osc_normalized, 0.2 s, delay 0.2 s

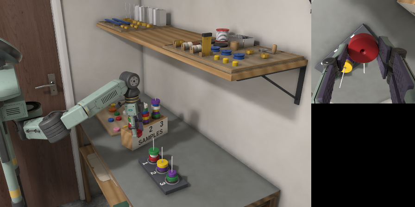R 661 -297 179, 7 -6 -100, 66 75 0, 48. Base. Camera 206 -1404 822, 41 82 -39, 89 -45 -2

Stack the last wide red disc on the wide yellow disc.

[0.122, -0.264, 0.000, 0.001, -0.012, -0.009, 0.35, 0.000, 0.000, 0.000]
